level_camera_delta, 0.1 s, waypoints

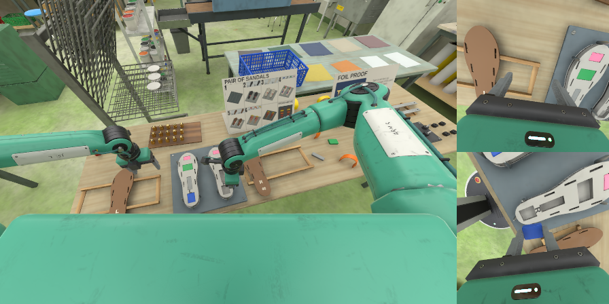R 12 592 246, 0 100 0, -5 0 100, 41. L -355 597 301, 0 100 0, 97 0 23, 86. Base. Head 0 57. Camera 1507, 0 84 55, 100 0 0

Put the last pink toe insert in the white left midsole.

R478538491500478500496 L498509499500500500500 B500500500 E499500
